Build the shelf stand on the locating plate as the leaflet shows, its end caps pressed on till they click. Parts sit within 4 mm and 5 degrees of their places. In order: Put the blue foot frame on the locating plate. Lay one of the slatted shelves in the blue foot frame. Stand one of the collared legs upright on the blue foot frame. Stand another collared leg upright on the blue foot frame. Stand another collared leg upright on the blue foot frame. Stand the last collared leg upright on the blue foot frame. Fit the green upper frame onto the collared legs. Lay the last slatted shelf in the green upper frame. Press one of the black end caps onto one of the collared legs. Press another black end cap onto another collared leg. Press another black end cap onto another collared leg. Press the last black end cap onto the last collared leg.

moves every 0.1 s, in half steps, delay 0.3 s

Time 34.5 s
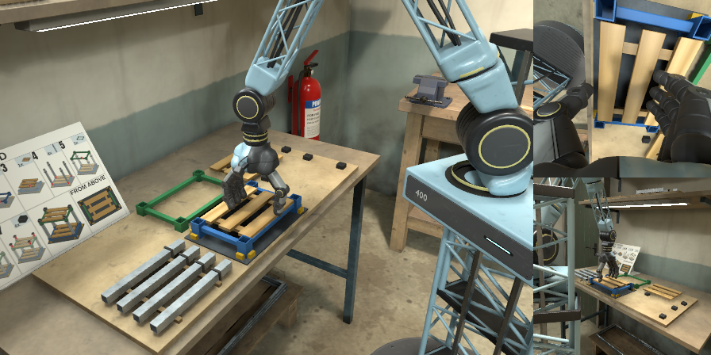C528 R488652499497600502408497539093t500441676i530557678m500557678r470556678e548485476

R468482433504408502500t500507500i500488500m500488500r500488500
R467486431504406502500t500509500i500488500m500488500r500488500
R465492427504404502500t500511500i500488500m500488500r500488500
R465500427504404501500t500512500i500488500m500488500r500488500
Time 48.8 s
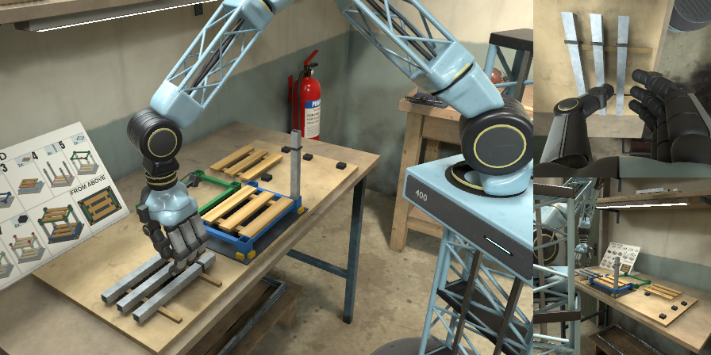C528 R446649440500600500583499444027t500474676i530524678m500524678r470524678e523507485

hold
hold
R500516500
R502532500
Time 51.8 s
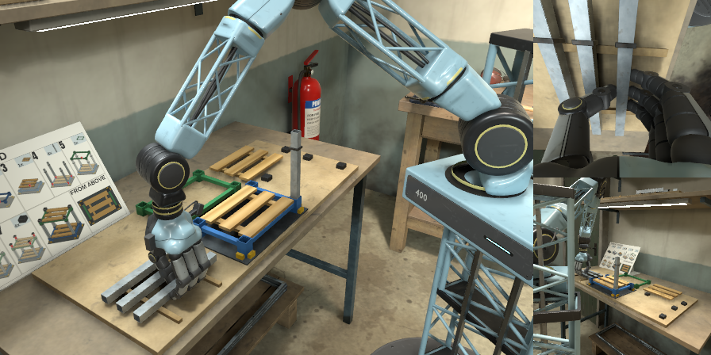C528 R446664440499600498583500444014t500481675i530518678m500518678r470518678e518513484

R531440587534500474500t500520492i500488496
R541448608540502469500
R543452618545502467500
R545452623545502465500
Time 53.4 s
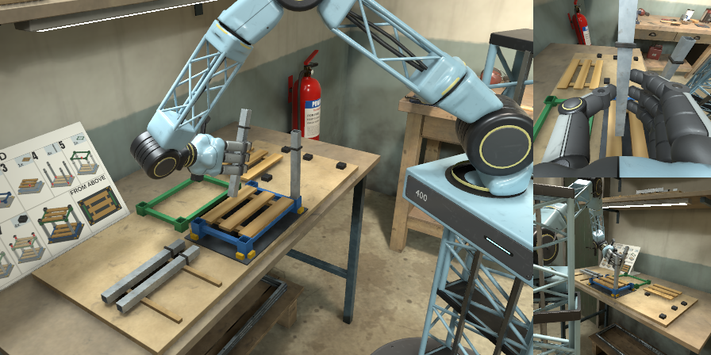C528 R478627526559525576580497439014t500480675i530518678m500518678r470518678e510523477

R506516517511498493500
R503512506
hold
R500500500
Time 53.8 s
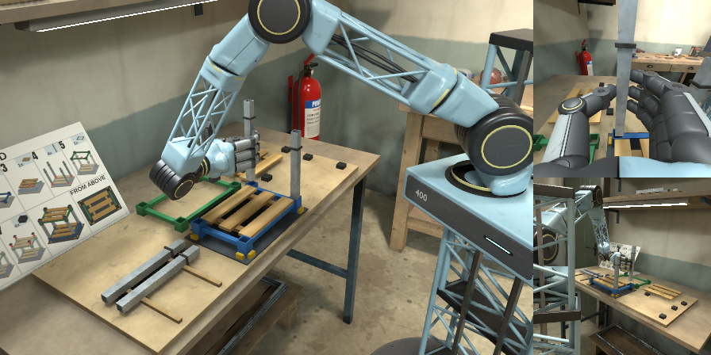C528 R482628539561503579579499439014t500480675i530518678m500518678r470518678e504532475

hold
hold
hold
hold
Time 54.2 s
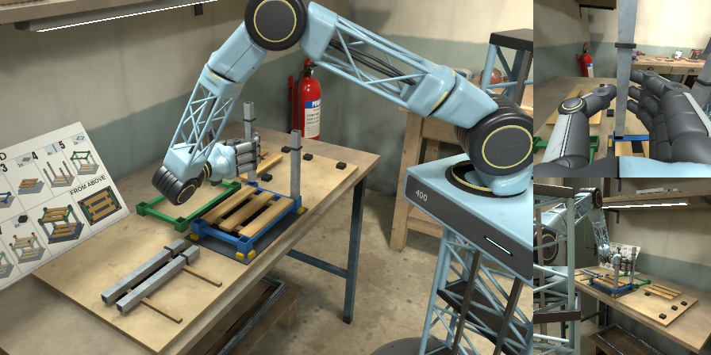C528 R482630540560501580580499440014t500480675i530518678m500518678r470518678e503533474

R500502500
R498506500500496502500
R498508500
R500510500
R502512500
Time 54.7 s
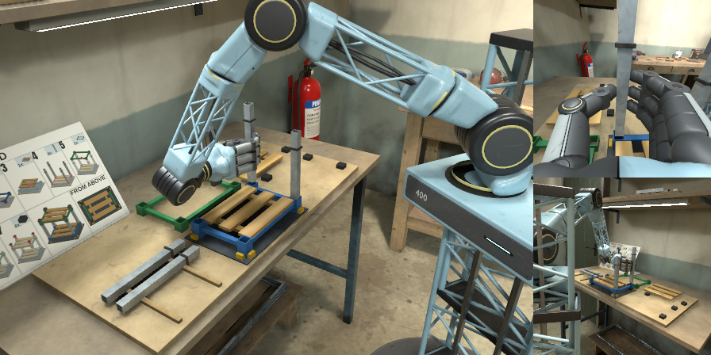C528 R482630540560502580580499440014t500480675i530518678m500518678r470518678e503533474

R500512500
R500510498
R500510500
R500512500
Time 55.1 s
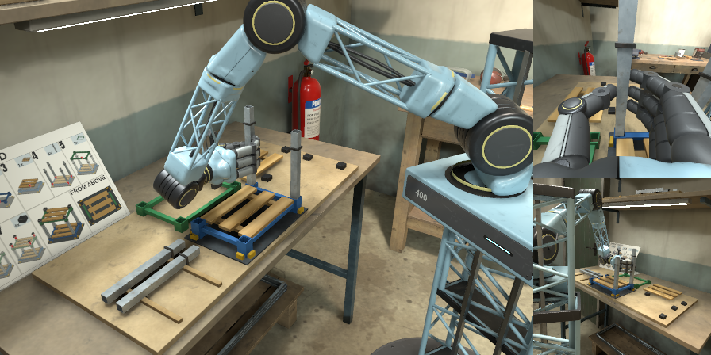C528 R482633540559502581581500441014t500480675i530518678m500518678r470518678e503534474

R500512500
R500510500
R502510500
R502510500
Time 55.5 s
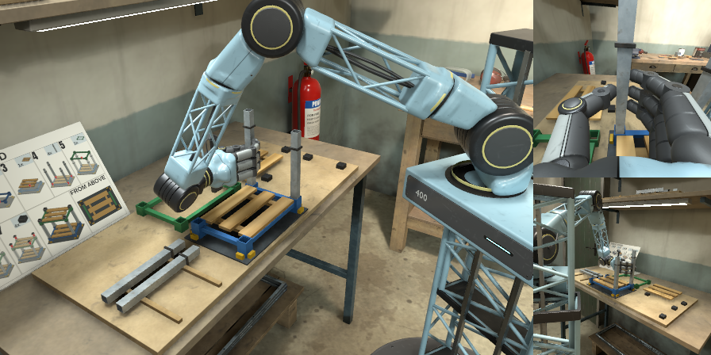C528 R482635540559502581581499441014t500480675i530518678m500518678r470518678e502536474

R500510500
R500510500
R500512500
R500512500
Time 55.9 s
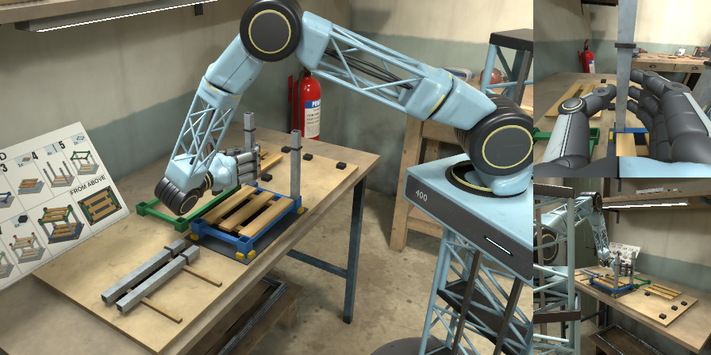C528 R482637540559502581581499441014t500480675i530518678m500518678r470518678e501538474

R500512498
R500510500
R500510500
R500510500
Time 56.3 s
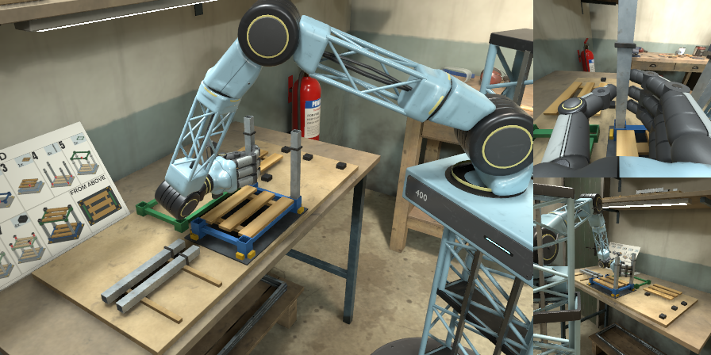C528 R482640540559502581581499441014t500480675i530518678m500518678r470518678e500540474

R500512500t500518493i500487495m500489496r500488496
R500508500
R500498500
hold
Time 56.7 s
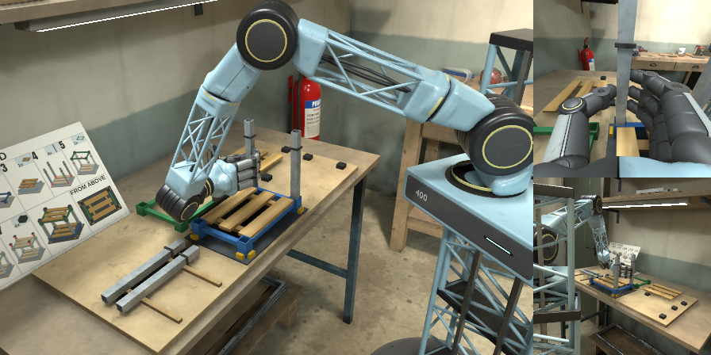C528 R482642540559502581581500441014t500480675i530518678m500518678r470518678e499542474

R500500500
hold
hold
hold
Rt500515494i500489496m500491496r500490496
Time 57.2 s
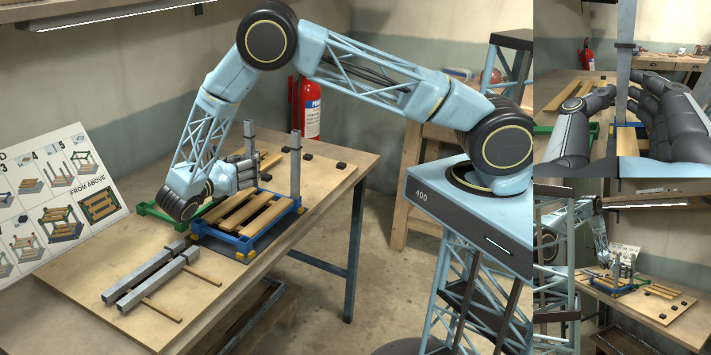C528 R482642540559502581581500441014t500480676i530518678m500518678r470518678e499542474

Rt500507498i500496499m500496499r500496499
Rt500499500i500501500m500501500r500501500
hold
Rt500499500i500501500m500501500r500501500
Rm500501500r500501500
Rt500498500i500502500m500502500r500502500
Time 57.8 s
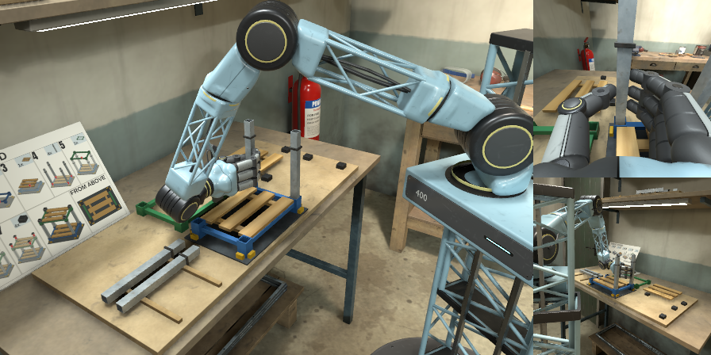C528 R482642540559502581581500441018t500478676i530520678m500520678r470519678e499542474

Rt500495500i500505500m500504500r500505500
Rt500494500m500504500
Rt500496500
Rt500499500
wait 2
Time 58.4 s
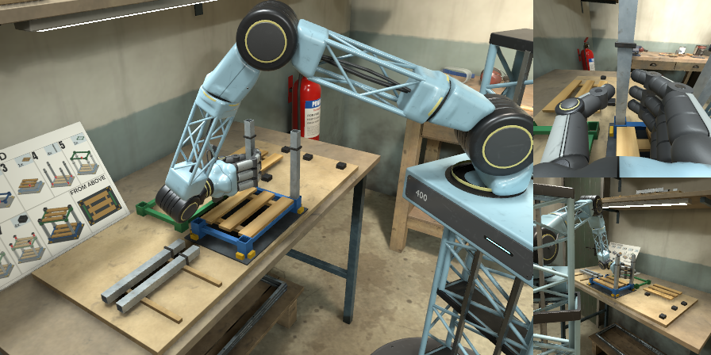C528 R482642540559502581581500441026t500474676i530524678m500523678r470524678e499542474

R495500491
R486500480
R476500465
R468498453498500502500
R458498432487498510500
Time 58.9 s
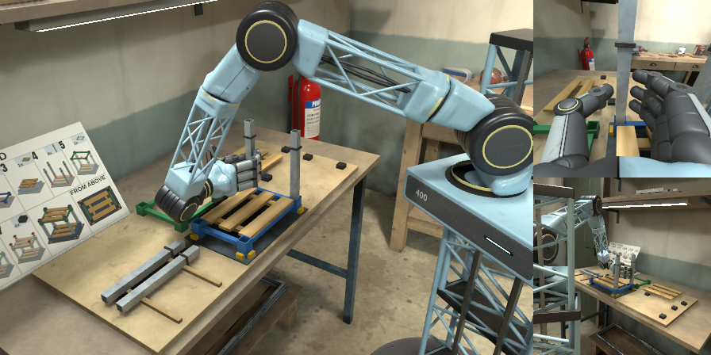C528 R480642538559502581581500441028t500473676i530525678m500524678r470525678e499542473

R449498413473498521500
R450498403460498531500
R452500403451498538500e545414512
R456500404446496541500e553408525
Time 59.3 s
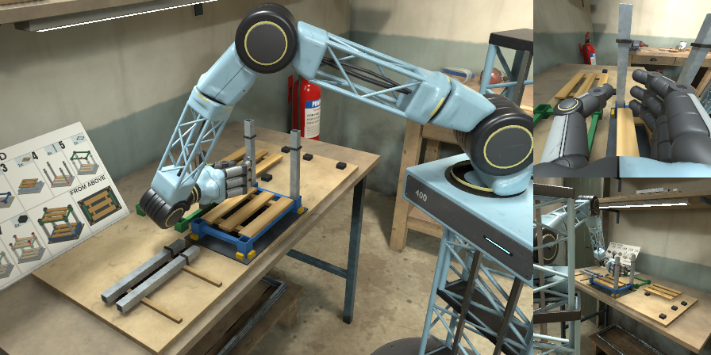C528 R473642527558510581581500442028t500473676i530525678m500524678r470525678e499542469

R458500404446496541500
R455502397446498541500
R451504393445498539500
R448504388445498537500
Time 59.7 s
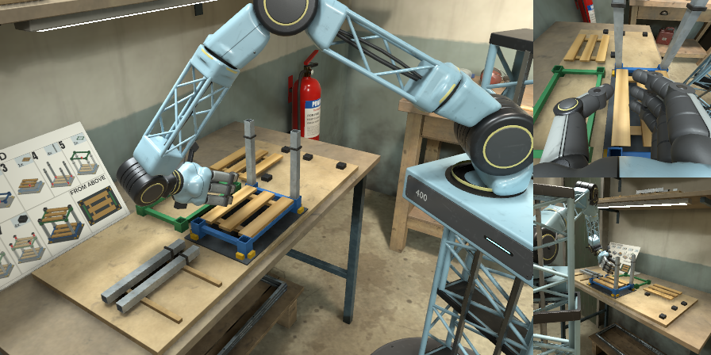C528 R462644503546555570583502444028t500473676i530525678m500524678r470525678e509522471

R446504386447498536500
R444504386450500532500
R444504388450500530500
R447506394452500528500
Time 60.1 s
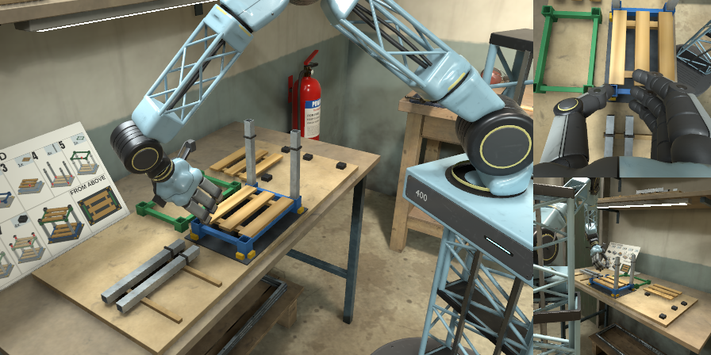C528 R451645479526586544583503445028t500473676i530525678m500524678r470525678e518511476

R452508403454498526500e510498548
R462510422463498521500e504506545
R473512444472500515500
R484516466481500510500
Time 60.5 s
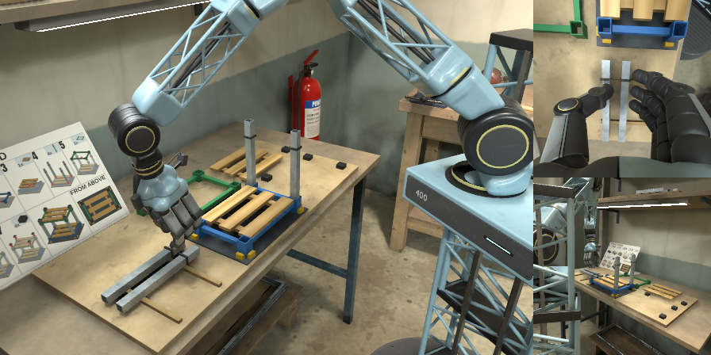C528 R440646456507599514583501445028t500473676i530525678m500524678r470525678e521509482

R492518481489500507500
R499514496
hold
hold
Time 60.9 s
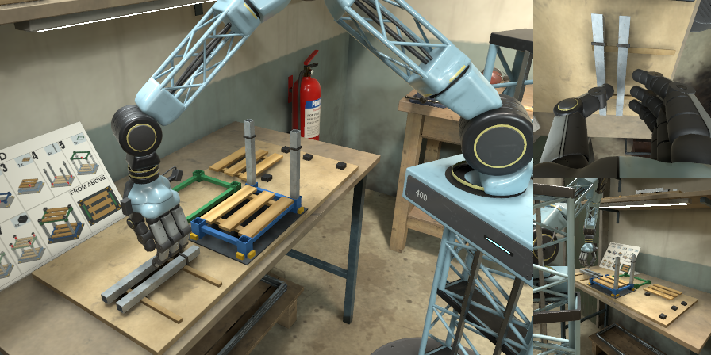C528 R435649447500600500583500445028t500473676i530525678m500524678r470525678e520511486

hold
R500500500
hold
hold
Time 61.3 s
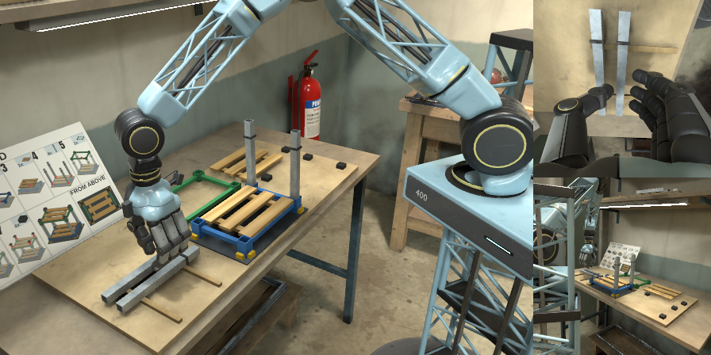C528 R435650447499600499583500445028t500473676i530525678m500524678r470525678e520512487

R500514500498500500500
R500532500
R500548500
R500552498498500500500
R500548498
R500540500
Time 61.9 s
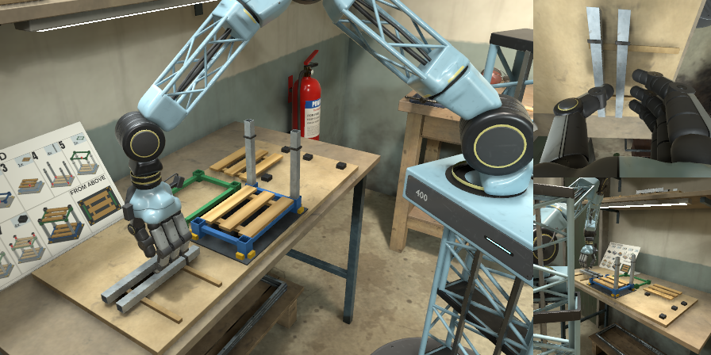C528 R435654447499600498583499445028t500473676i530525678m500524678r470525678e517515487

R502530498
R502518498
R500508500
hold
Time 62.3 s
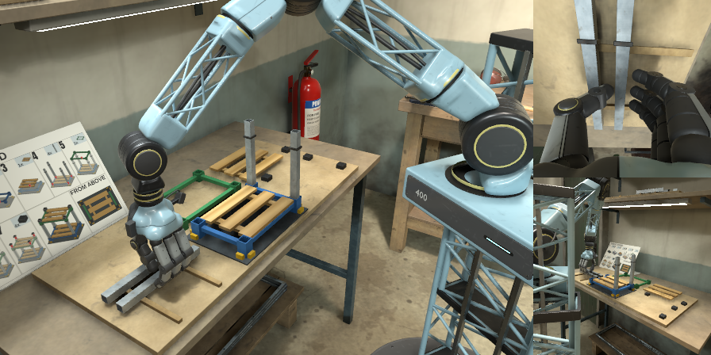C528 R435664447500600497583499445028t500473676i530525678m500524678r470525678e514519487

hold
hold
Rt500504500i500496500m500496500r500496500
Rt500506500i500495500m500495500r500494500
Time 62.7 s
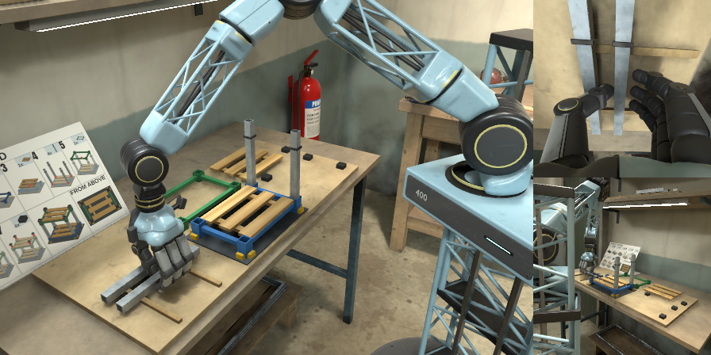C528 R435665447500600497583499445027t500474676i530525678m500524678r470525678e513520487

Ri500495500m500495500
Rt500500499i500494500m500495500r500494500
Rt500498500i500494500m500495500r500495500
Rt500510496i500496498m500496498r500495498
Rt500521492i500493497m500492497r500493497
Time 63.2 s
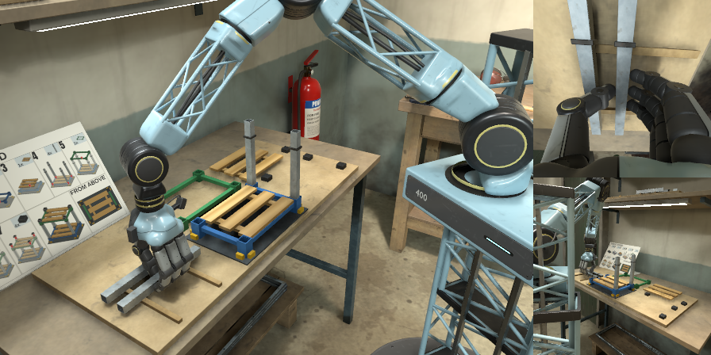C528 R435665447500600497583499445018t500478676i530520678m500519678r470519679e513520487

R500500500t500528487i500491495m500490495r500490495
R500492500t500525489m500489495
R500480500t500523490i500488495m500487495r500488495
R504462502502500498500r500487495
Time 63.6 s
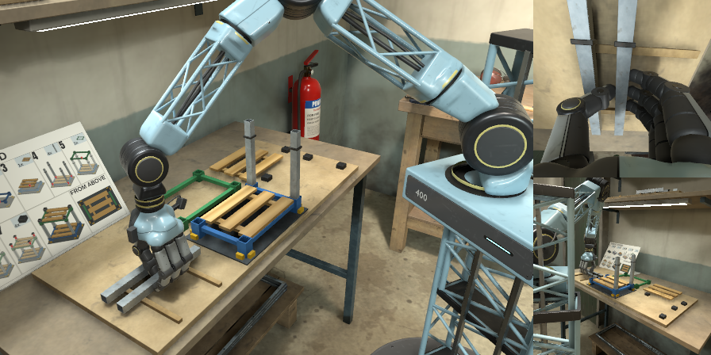C528 R435666447500600497583499445014t500480675i530518678m500518678r470518678e513520487

R511450505507500495500t500523490i500487495m500486495
R528446514518500484500
R549452524534500472500
R564460532547500464500
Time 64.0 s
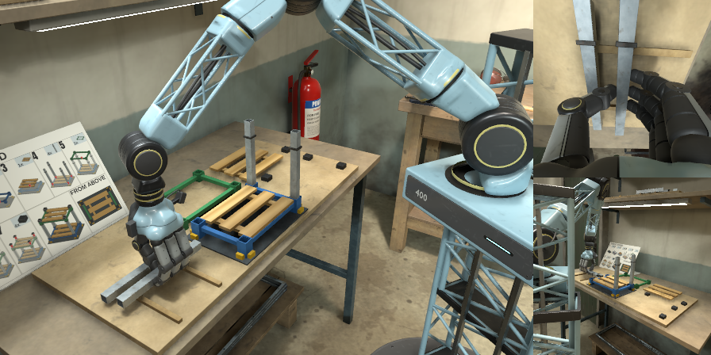C528 R436659448501600499583499445014t500481675i530518678m500518678r470518678e516516486

R572464535554500459500
R574462536556500457500
R570458533558500455500
R567450529558500457500
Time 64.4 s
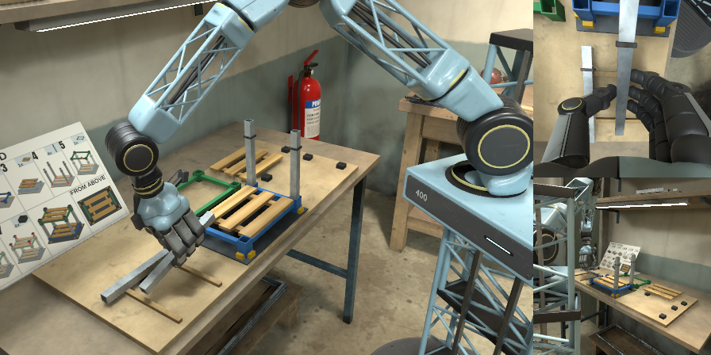C528 R449650454523593528583496444014t500481675i530518678m500518678r470518678e515514473

R563444524560500457500
R560442522560500457500
R556444521562500460500
R552450521559500461500
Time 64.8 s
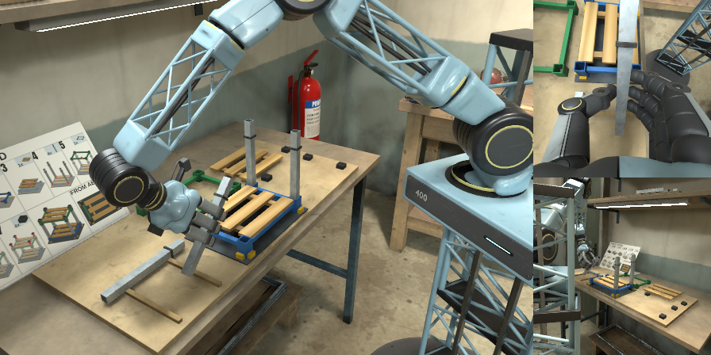C528 R464640462547565560581494442014t500481675i530518678m500518678r470518678e511519458

R548456522555500465500e484546419
R540470519546500472500e493540410
R531484512535500478500e496538419
R519500509524500485500e495534441
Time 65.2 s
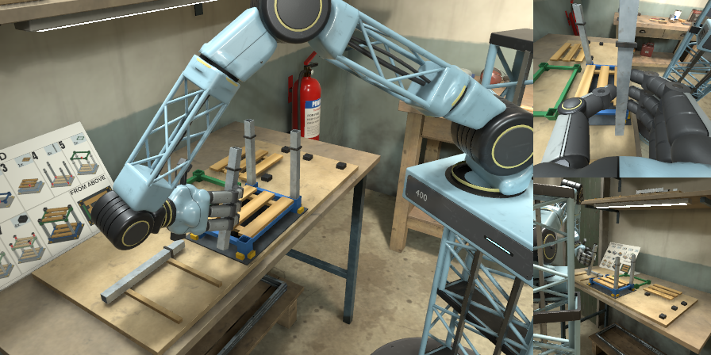C528 R475628467559523577580497440014t500481675i530518678m500518678r470518678e507528444

R509514505513500492500e493530459
R504516502e497520473
hold
hold
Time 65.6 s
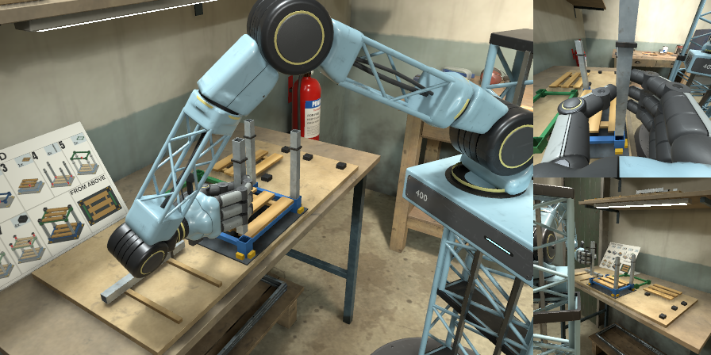C528 R480627469561502580580499439014t500481675i530518678m500518678r470518678e506534431

hold
hold
hold
R500500500
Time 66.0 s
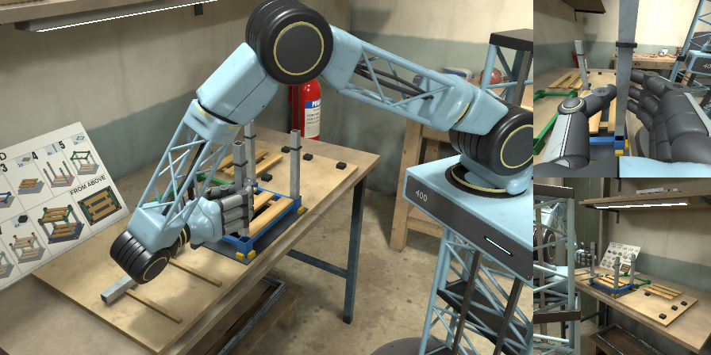C528 R480628469560501580580499440014t500481675i530518678m500518678r470518678e506535429

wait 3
R500502500
R502506500498500500500e504500488
R502508500e505502480
R502508498e505506476
R500510500t500522491r500486495e503508478
R500512500e503510478
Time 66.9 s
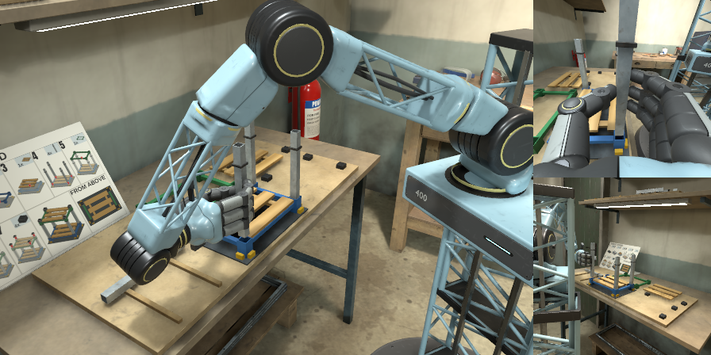C528 R480629469560502580580499440014t500481675i530518678m500518678r470518678e506536427

R500512500e503510478
R500512500e505510476
R500510500e503510480
R500510500
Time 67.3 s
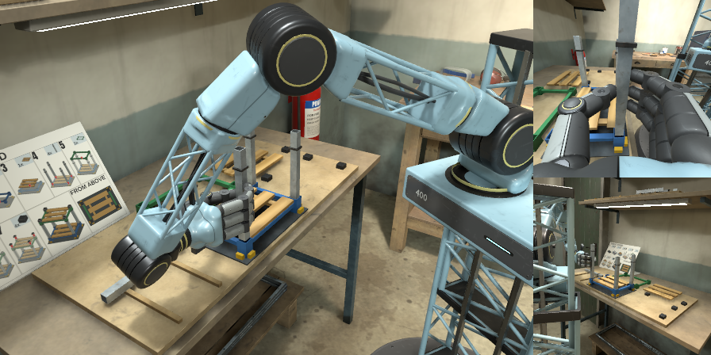C528 R480632469561502580580499439014t500481675i530518678m500518678r470518678e507538423

R500510500
R500512500t500521491m500487495r500487495
R502512500
R500510500
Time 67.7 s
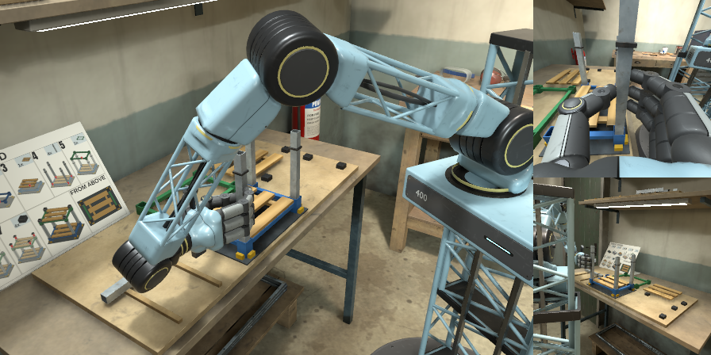C528 R480634469561502580580499439014t500481675i530518678m500518678r470518678e507541420

R500510500
R500512500
R502512500
R500510500
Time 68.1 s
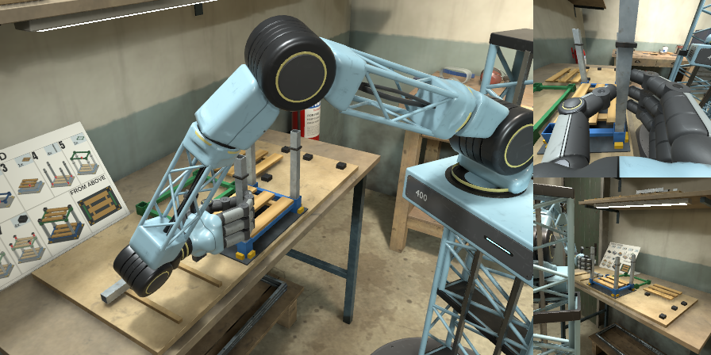C528 R480637469560502580580499440014t500481675i530518678m500518678r470518678e506542420

R500510500
R500510500
R500510500
R500512500
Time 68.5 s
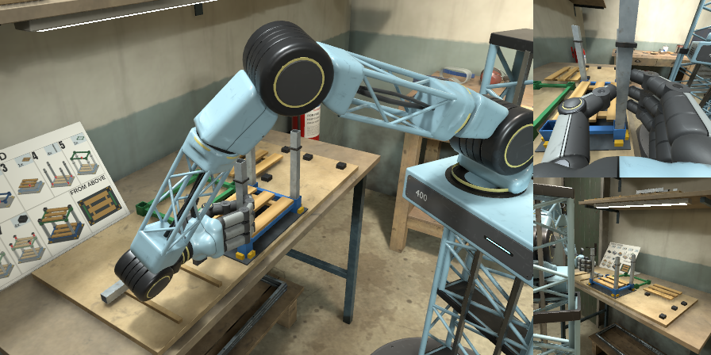C528 R480639469560502580580499440014t500481675i530518678m500518678r470518678e505544420

R500512500
R500512500
R502508500
R500500500
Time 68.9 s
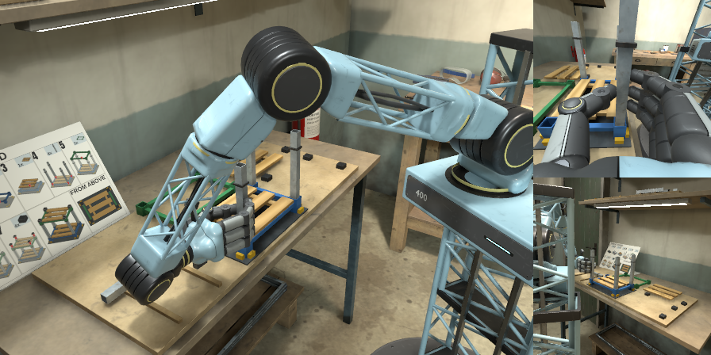C528 R480642469560502580580499440014t500481675i530518678m500518678r470518678e504547419

hold
R500500500
hold
hold
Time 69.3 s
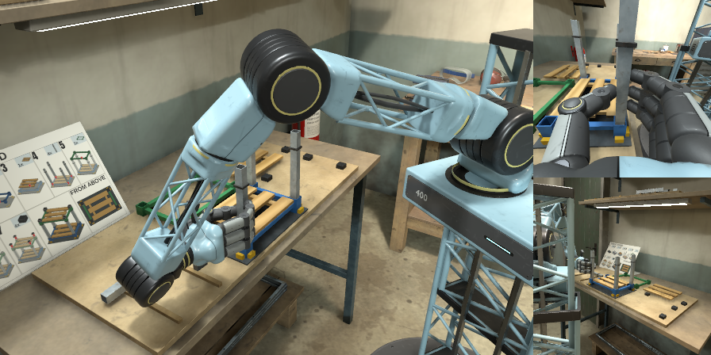C528 R480642469560502580580499440014t500481675i530518678m500518678r470518678e504547419

hold
Rt500519492i500488496m500488496
Rt500509497i500494498m500494498r500494498
Rt500499500i500500501m500499500r500500501
Ri500501500m500501500r500501500
hold
Rt500500499i500501499m500501499r500501499
Rt500499500i500502500m500502500r500502500
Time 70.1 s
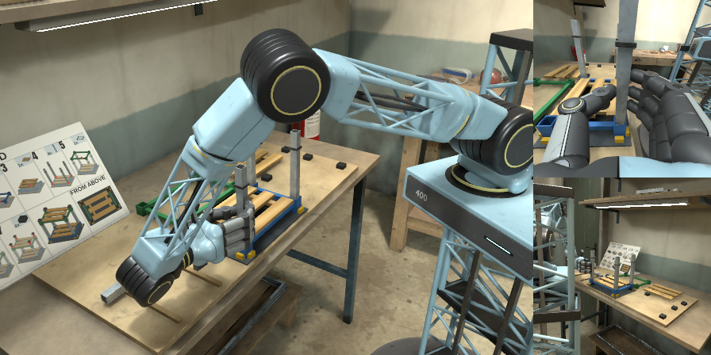C528 R480642469560502580580499440017t500479676i530519678m500519678r470519679e504547419

Rt500496500i500504500m500504500r500504500
Rt500496500
Rt500497500i500502500r500503500
Rt500498500i500501500r500502500
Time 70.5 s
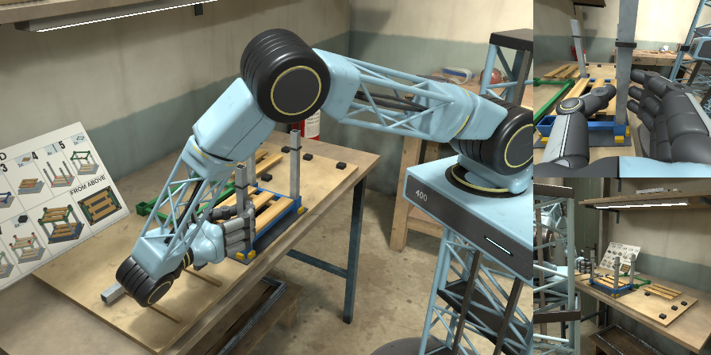C528 R480643469560502580580499440020t500477675i530521678m500521678r470521678e504547419

R495500493m500501500
R488498482i500501500
R476498471496498503500
R464498463491498507500
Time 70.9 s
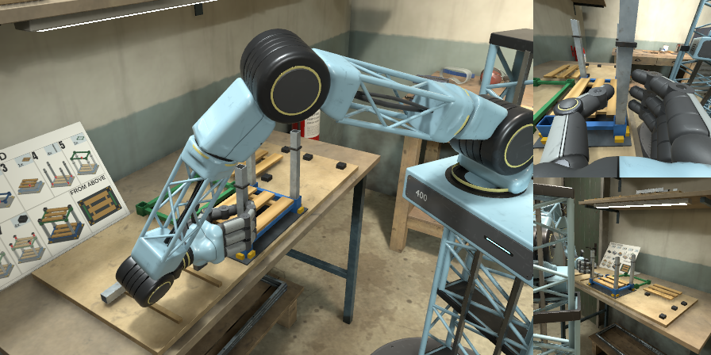C528 R479643469560502580580499440026t500474675i530524678m500524678r470524678e504547419

R454498466480500516500t500499500
R446500477466498526500
R443496489455498537500
R444498495448498542500
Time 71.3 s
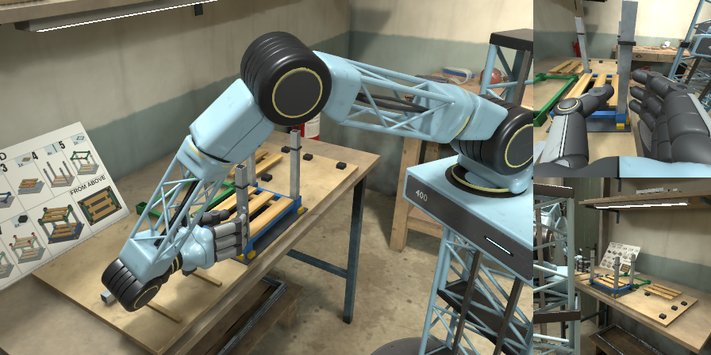C528 R473643461560511580580498440027t500474676i530524678m500524678r470524678e504547419

R442498499446496543500
R442502499444496541500
R436502496444496541500
R430504495444496541500
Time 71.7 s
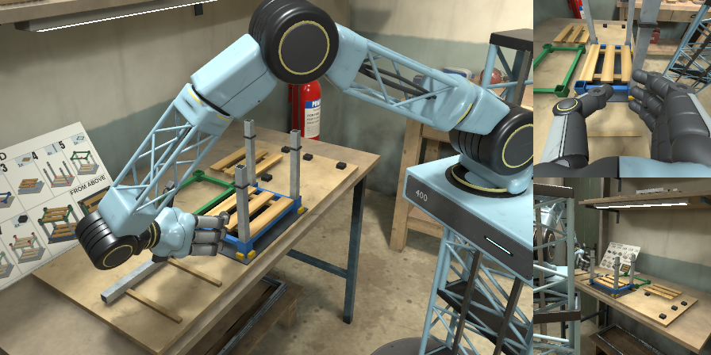C528 R460643459549552569581501442028t500473676i530524678m500524678r470524678e509529430

R424504492442498541500
R423506490443498539500
R425506490445498535500
R428506493448498532500
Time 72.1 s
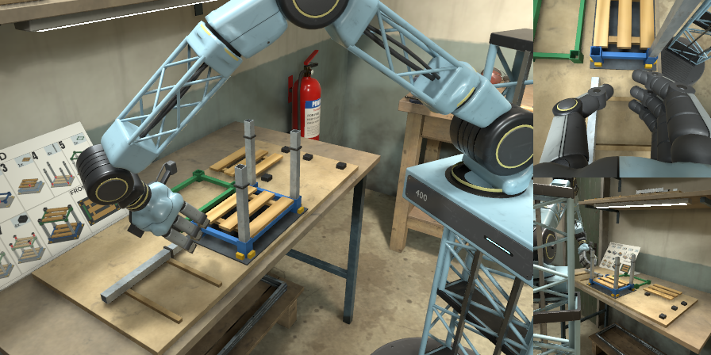C528 R445645457528586543583501444028t500473676i530524678m500524678r470524678e515515446

R440508494454498526500
R452512498465498522500
R468516496476498515500
R484520498485500508500
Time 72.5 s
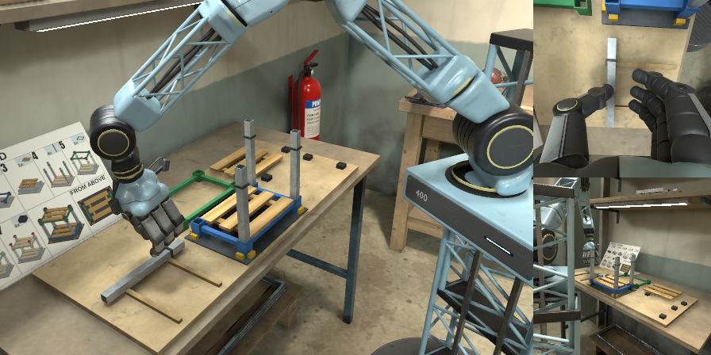C528 R429646454507599509583500444028t500473676i530524678m500524678r470524678e517510464

R496518501
R500510500
hold
hold
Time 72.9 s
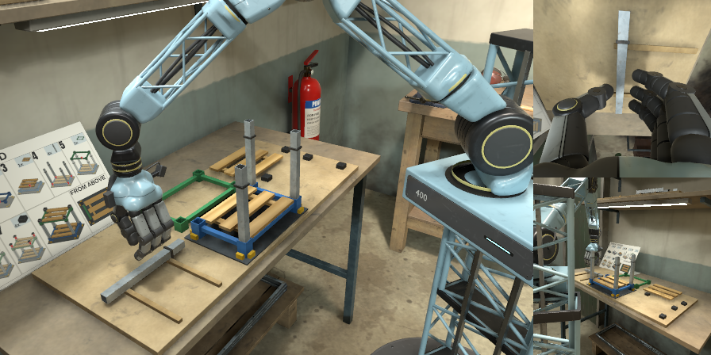C528 R425649454500600498583499445028t500473676i530524678m500524678r470524678e517512471

hold
hold
R500502500
R500516500
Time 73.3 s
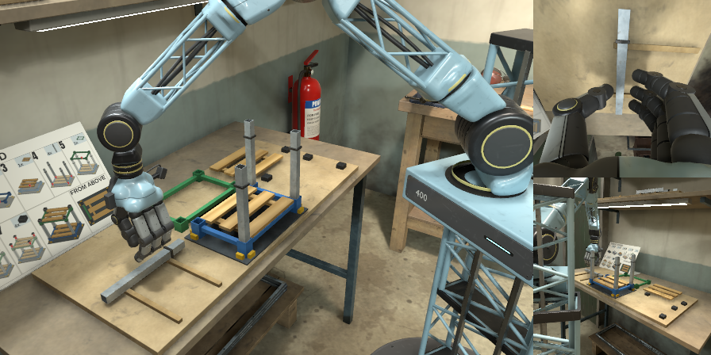C528 R425650454500600497583499445028t500473676i530524678m500524678r470524678e517512472

R502532500
R502546500
R502550500
R502548500502500500500
R500540500
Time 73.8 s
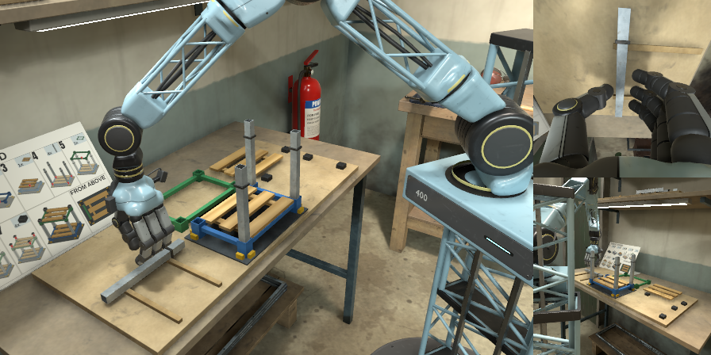C528 R425654454500600498583499445028t500473676i530524678m500524678r470524678e514515472

R500530500
R500520500
R500508500
hold
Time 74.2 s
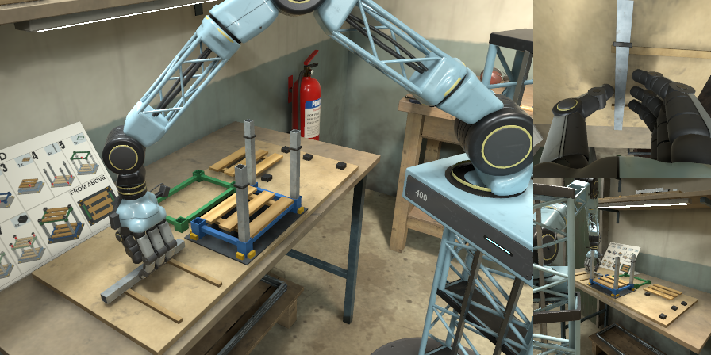C528 R425663454500600498583499445028t500473676i530524678m500524678r470524678e511520471

hold
Rt500503500i500497500m500497500r500496500
Rt500506500i500495500m500495500r500495500
Rt500509500r500495500
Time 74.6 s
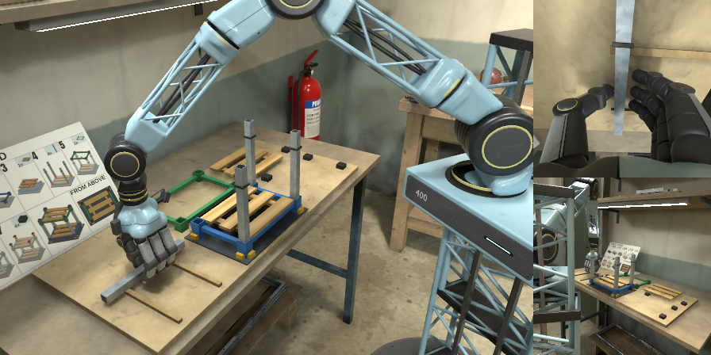C528 R425665454500600498583499445028t500473676i530524678m500524678r470524678e511520471

Rt500499500i500495500m500495500r500495500
Ri500495500m500495500r500495500
Rt500499500i500499500m500501500r500499500
Rt500512496i500496498m500497498r500496498
